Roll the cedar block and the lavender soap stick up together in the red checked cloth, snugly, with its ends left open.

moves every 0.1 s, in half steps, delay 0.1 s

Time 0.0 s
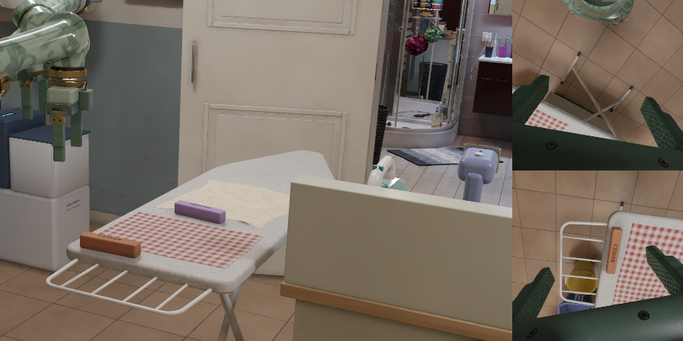C515 R417585587501600500501500600110e368549536 L376584670500600500501500600110e380520741

hold
B501500499
B503501496
R500500500 L500500500 B507503492
B511504488
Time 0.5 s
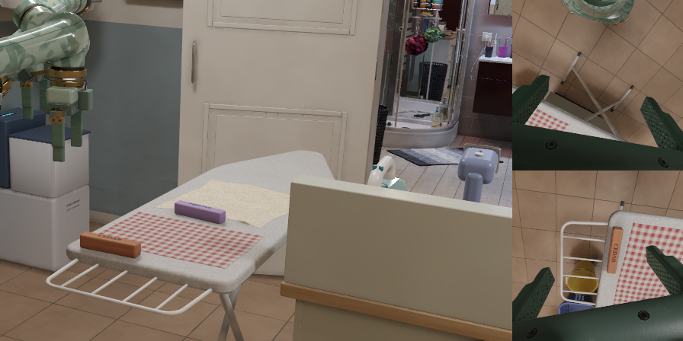C515 R417585586501600500503500600110e368549536 L378584670500600500502500600110e383520741

B514504484
B516505480
B518507477
R498498501 B521507475
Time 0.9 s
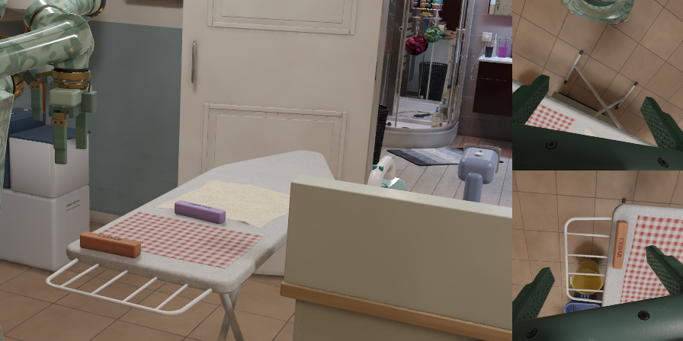C515 R420585582501600500509500600110e368549535 L385584668500600500508500600110e395520738

B523508473
B525508471
B526508469
B526508469
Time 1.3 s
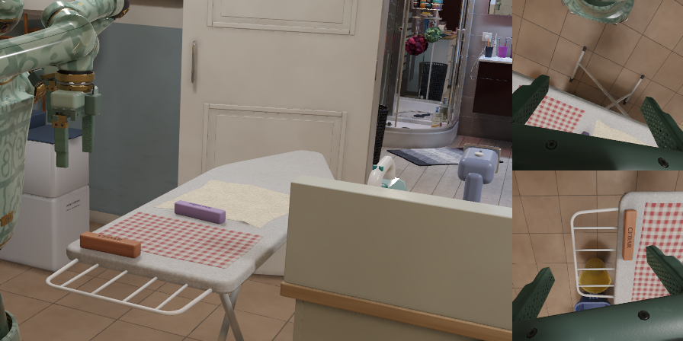C515 R424585576501600500517500598110e367549533 L397584664500600500517500599110e412520733

B526509469
B526509469
B526508469
B525508471
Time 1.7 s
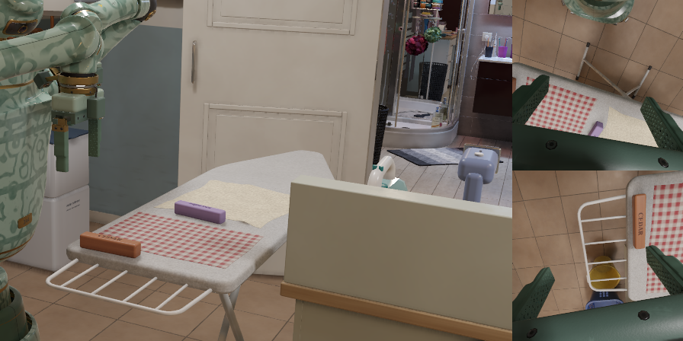C515 R427585568501600500527500596110e367549531 L409584659500600500526500597110e431520726

B523508473
B520507476
B518506479
B515505482
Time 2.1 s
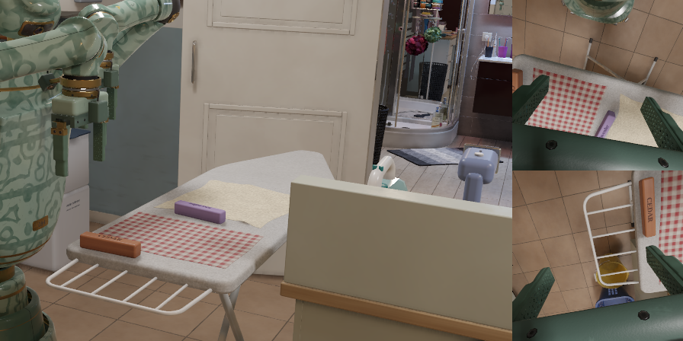C515 R429585562501600500534500594110e366549529 L418584653500600500533500594110e445520719

B512504485
B509503489
B506502493
hold
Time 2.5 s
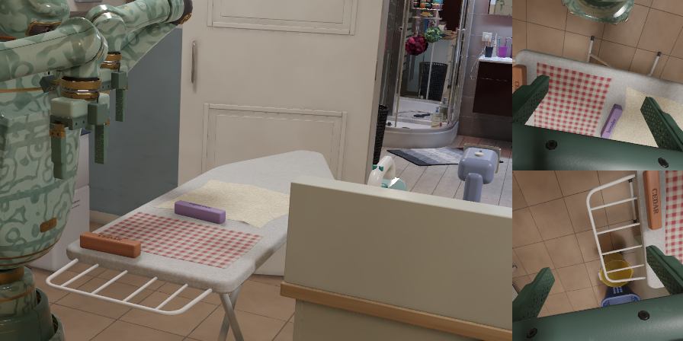C515 R430585559501600500537500593110e366549529 L422584651500600500537500593110e451520715

hold
hold
R498494501 L498496501
R498484501e495480503 L498484501e489478505
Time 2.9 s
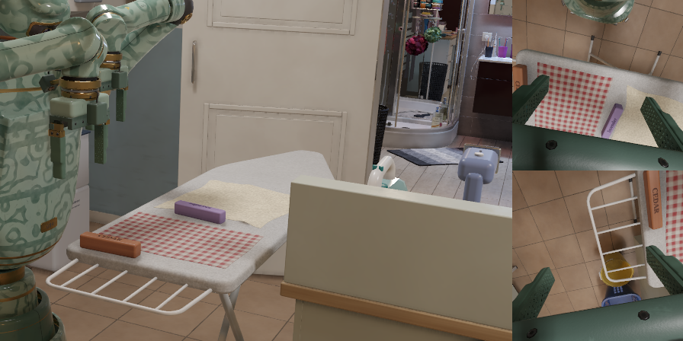C515 R429585559501600500537500593110e366548529 L421584651500600500537500593110e451520715

R497468503e490458509 L497468503e479458508
R495452503499500498500e489442511 L495454503499500498500e475448509
R497444503e490436515 L497448503e475448509
R500450500e490438515 L500452500e481452507
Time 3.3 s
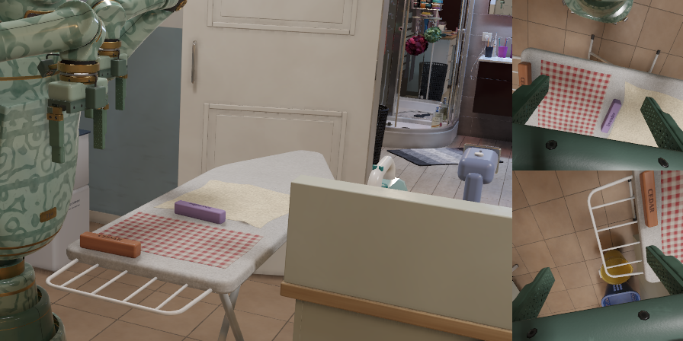C515 R429575559501600499537500593110e363537531 L421575651501600499537500593110e446509717

R502458499e491442513 L502458499e486458504
R500460500e492442515 L500458500e486458504
R500462500e491444513 L500462500e488460503
R500464500500500500500e493444514 L500464500e490462503
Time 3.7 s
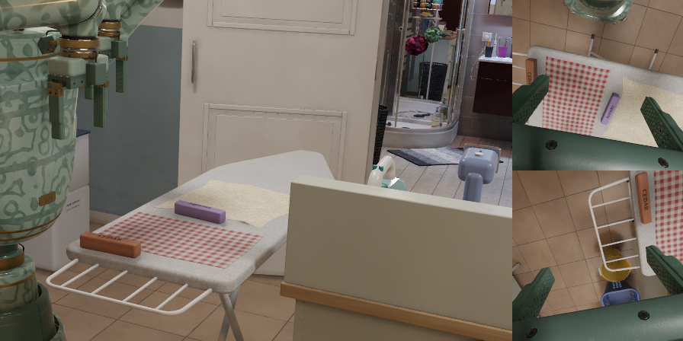C515 R429566559501600499537500593110e361524534 L421565651501600500537500593110e443500718

R502472499e495448512 L502470499e494464500
R502486499e498464507 Le498474499
R500498500
L500500500
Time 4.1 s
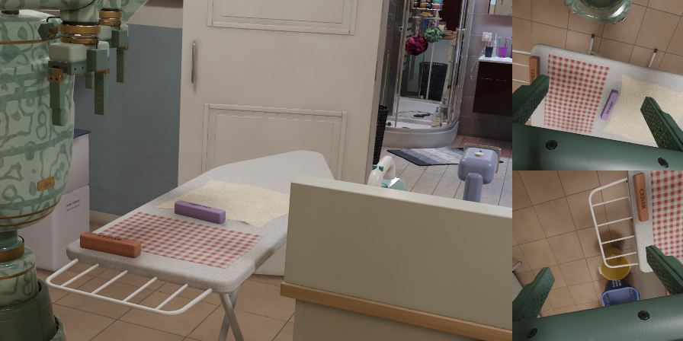C515 R429563559501600499537500593110e361516536 L421562651500600500537500593110e442494718

hold
R500496500500500500500 L500496500500500500500
hold
R499498502
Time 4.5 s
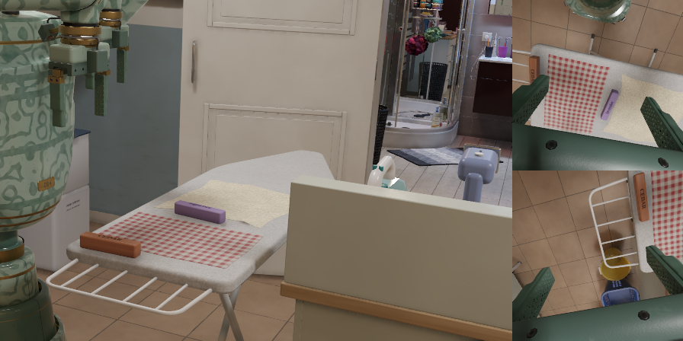C515 R430562559501600500537500593110e361516536 L422562651500600500537500593110e442494718

R502500506502502499500
R504502514506504498500
R505506519510506497500e500502500
R507508527514508496500e498500501
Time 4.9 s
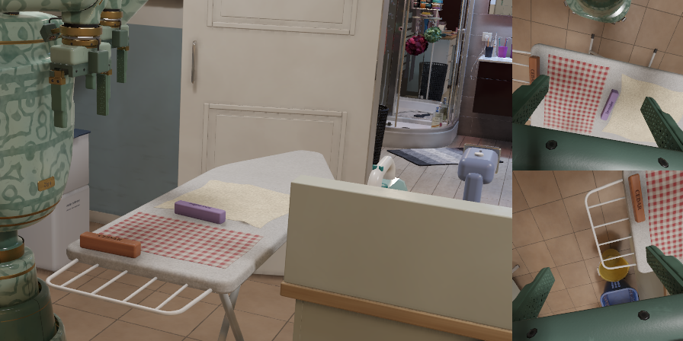C515 R430563561502600504540496592110e361517536 L422562651500600500537500593110e442495718

R509508535515510496500e499504498
R512510544519514495500e501508496
R512510553525518493500e498510494
R514508560532524496500e499508496
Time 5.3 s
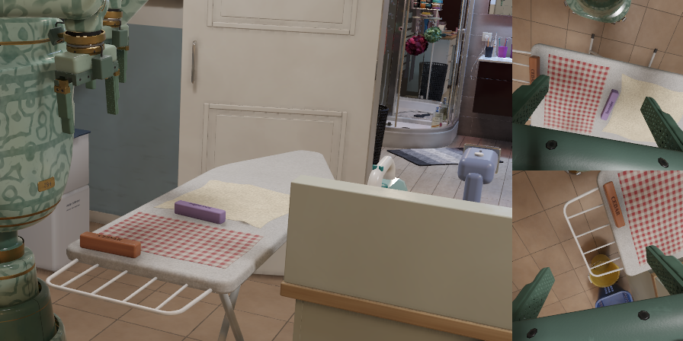C515 R433566571507598518549481585110e361518535 L422562651500600500537500593110e442495718

R514504569537528498500e501506498
R516500576541532499500e501510496
R518494582546538502500e500514494
R519486586552544509500e500514494
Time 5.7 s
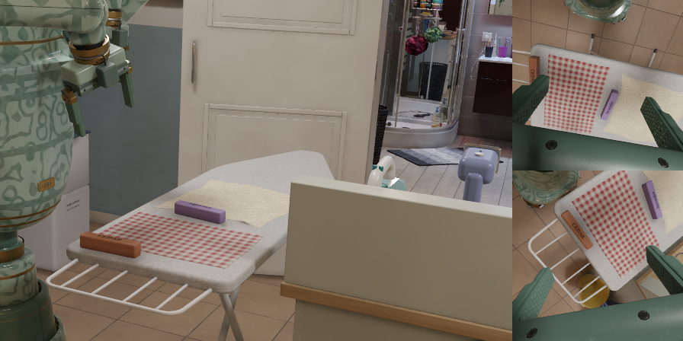C515 R437566587514589544567459561110e362520535 L422562651500600500537500593110e442495718

R521476586557548514500e500514494
R524468583563552520500e500514494
R529458577569558527500e500518492
R535452567574564536500e500520492
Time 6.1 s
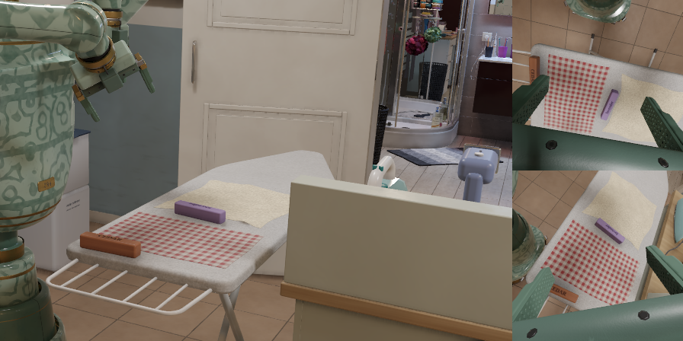C515 R443560605526564572589454508110e363522534 L422562651500600500537500593110e442494718

R539450554576566546500e500520492
R547452535580568553500e500522492
R552458515584570560500e498520492
R555470496586572566500
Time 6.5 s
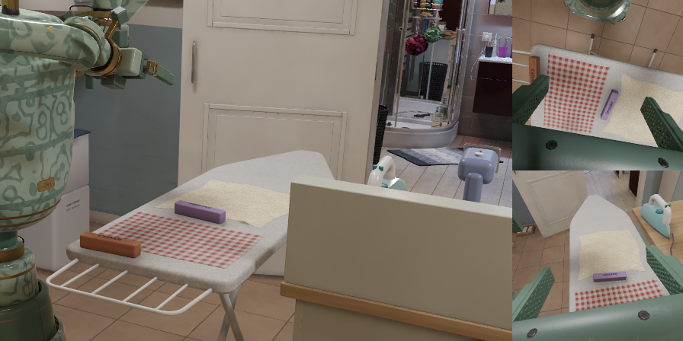C515 R453550614549531582585506447110e363526532 L422562651500600500537500593110e442495718

R555484481588570572500
R550498476586566574500
R542508478584560575500
R535518482584556575500
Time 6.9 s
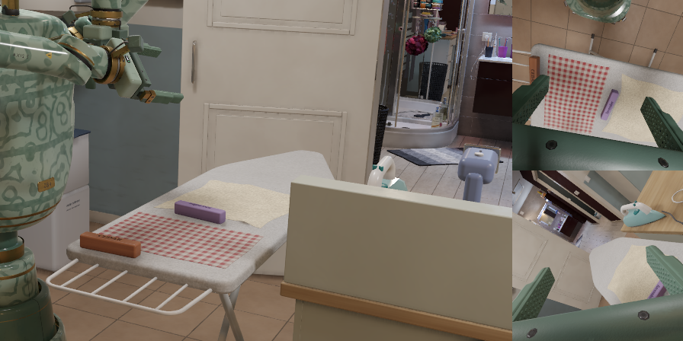C515 R464549609574517565530579446110e364529532 L422562651500600500537500593110e442495718

R528532480584554573500e516516500
R517544479581554571500e517516502
R507552480579556572500e517518502
R495564481573556572500
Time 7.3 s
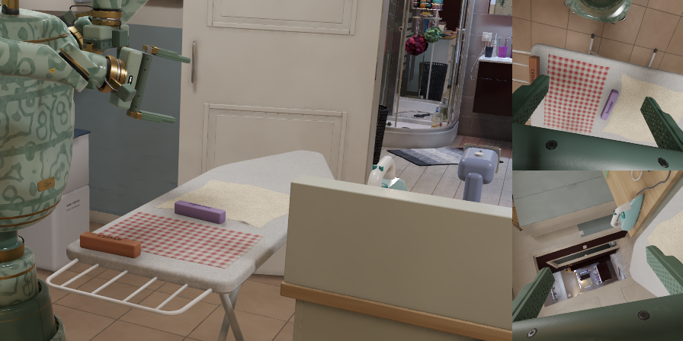C515 R468560604586530542461591515110e368533532 L422562651500600500537500593110e442495718

R485572483568556569500
R476576486563558566500
R465574487556558564500
R456568489549558559500e516514504
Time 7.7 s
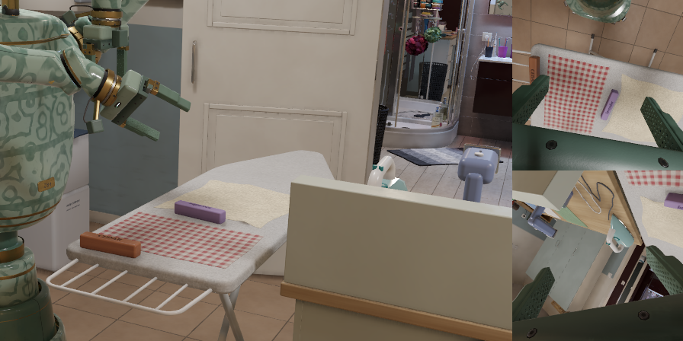C515 R462576601579556525446545571110e371536532 L422562651500600500537500593110e442495718

R448564491542558557500e515516502
R442558493535556553500e516508506
R438552494527554549500e516510506
R438546494522550544500e514512505
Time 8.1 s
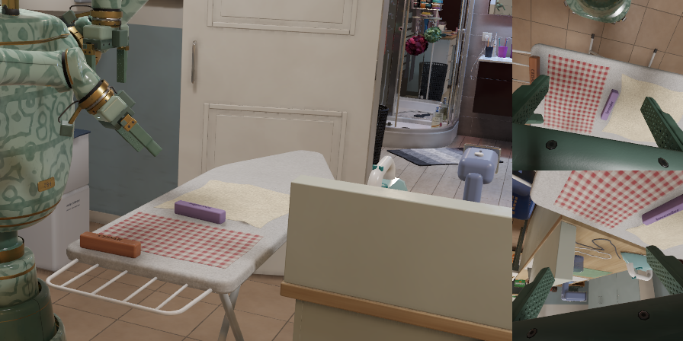C515 R451588600563576514468510594110e374540533 L422562651500600500537500593110e442494718

R438540494517546541500e514510507
R438532494512544536500e512504505
R441526495506540531500e511506503
R445522494503536528500e512506505
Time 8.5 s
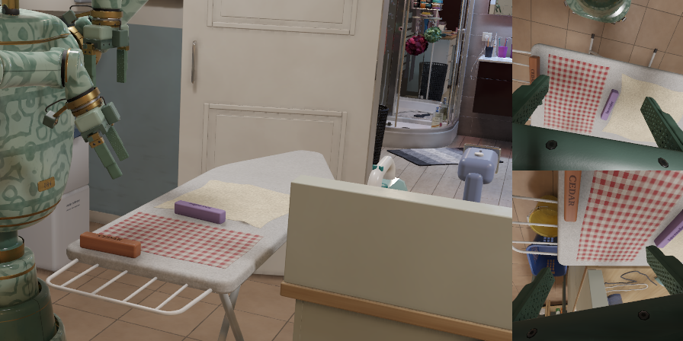C515 R437595598543590504500495600110e376542533 L422562651500600500537500593110e442494718

R451516495501532527500e511508501
R455512493500528523500e509504504
R461510494498524517500e507504502
R467506494497520513500e507504504
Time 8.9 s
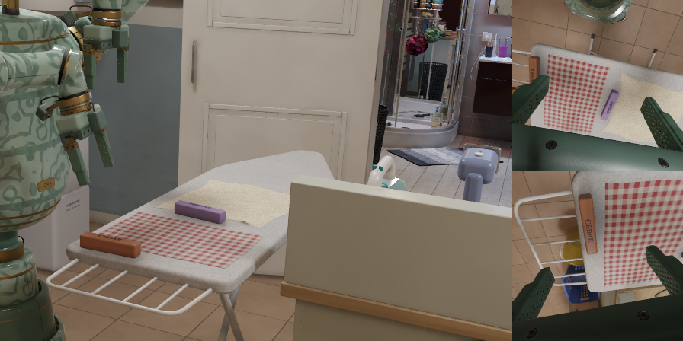C515 R427599597528596497523496597110e378543534 L422562651500600500537500593110e442495718

R472504497499516513500e505502503
R479502497498512509500e505504503
R485502498498510507500e504504501
R489500499499506504500e502502501
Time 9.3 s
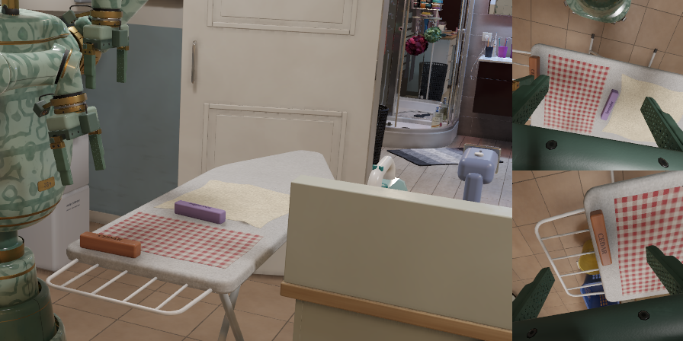C515 R422600596520598493533499594110e379544534 L422562651500600500537500593110e442494718

hold
hold
R500500500
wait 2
R500514500500500500493 L511516501500500500497
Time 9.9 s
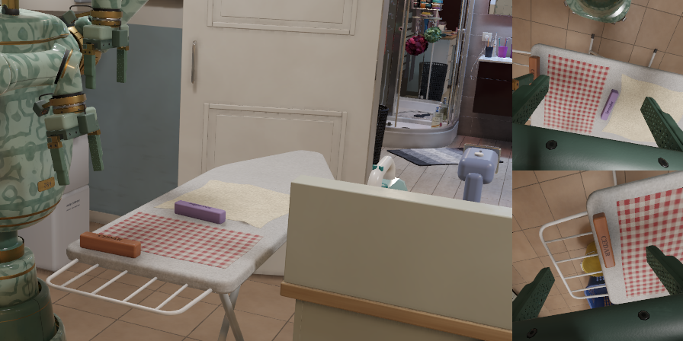C515 R422600596520598493534500594110e379544534 L422562651500600500537500593110e442495718

R502532499500500500478 L524534504499502498491
R506552498 L543558505497504495500
R506564498498500501487 L558578507496504493492
R506568498 L569594509495506491500
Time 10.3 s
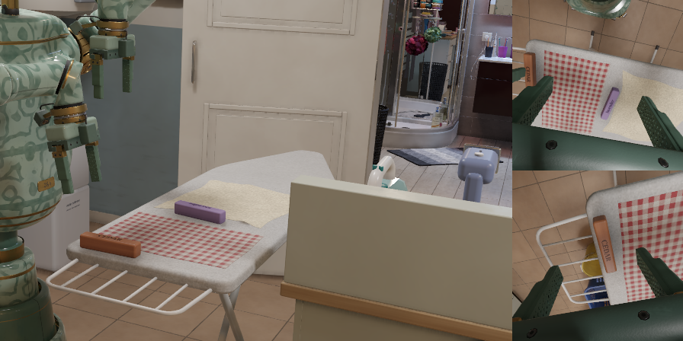C515 R423610595519598493534500594075e380551534 L430574652503600498539500592093e449502719

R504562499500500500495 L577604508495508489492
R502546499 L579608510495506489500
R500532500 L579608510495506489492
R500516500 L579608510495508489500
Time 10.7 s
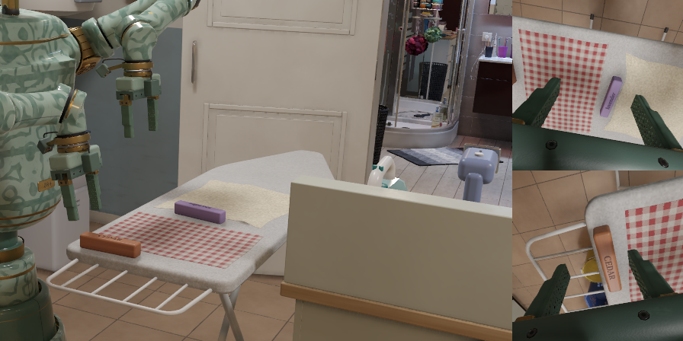C515 R423621595519598493534501594070e380559535 L445595653509599495543500590077e459518721

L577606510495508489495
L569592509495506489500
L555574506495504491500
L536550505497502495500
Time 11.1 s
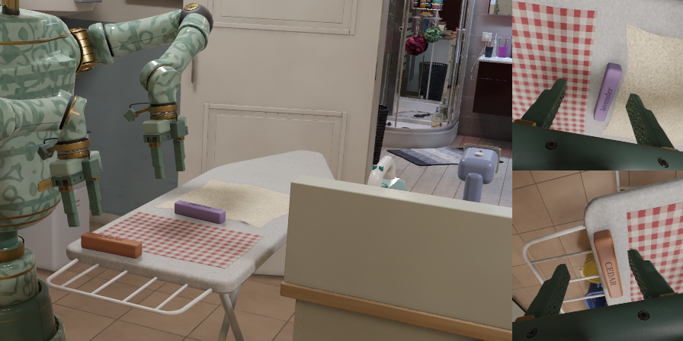C515 R424622595519598493534500594070e380560535 L463618655516598491547500588072e464534724

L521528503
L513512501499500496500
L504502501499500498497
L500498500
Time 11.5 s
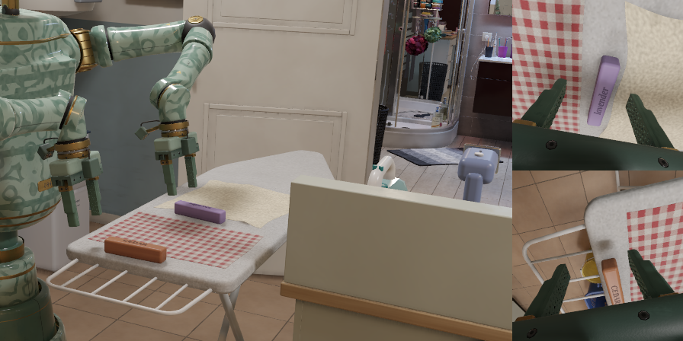C515 R424622595519598493534500594070e380560535 L466622656518598490548500588072e465538725

hold
hold
hold
R522506496499500496500 L503510503496500493500
R545514490497500490500 L508522508493498488500
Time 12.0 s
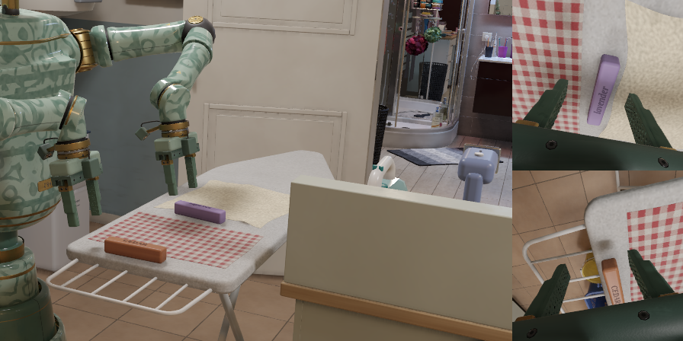C515 R425623595520598492534500594070e380560535 L466623656520597489548500588069e465538725

R565520487495500489500 L513530509491496484500
R575524486494500485496 L512532507491496484494
R563530487495500483500 L511532501492498486500
R543534489495500483493 L508530498493500488495
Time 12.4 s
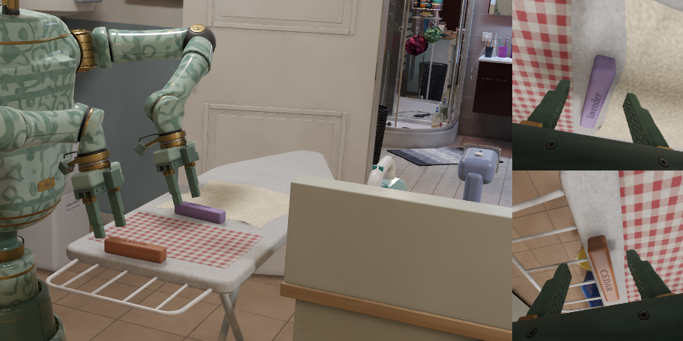C515 R440628592530595489534500594066e384565538 L469630657531594484546500589063e466545727

R527534493493498483500 L505524497493500489500
R515532496494498485500 L505520497495500491500
R506520498497500490500 L504512499
hold
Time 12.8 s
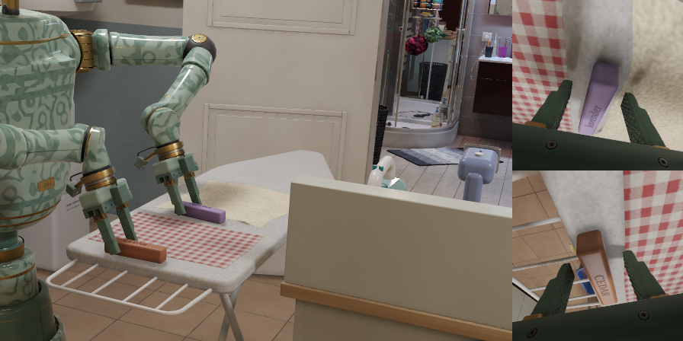C515 R444635591539591486534500594060e383571539 L470635656537591481546500589060e466549727

hold
R498498501500500500460 L500498500499500498460
R500498500500500500460 L500498500500500500460
R500500500500500500467 L498500501500500500473
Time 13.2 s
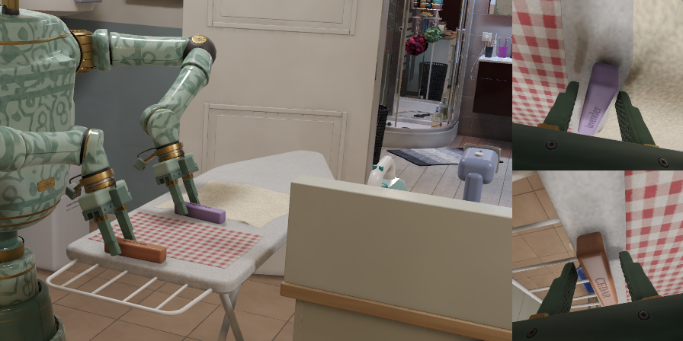C515 R444635591539591486534500594027e383571539 L470635656537591481546500589027e466549727

hold
hold
hold
R504480501 L501478496500502500500
R513462501500494500500 L504460491500508500500
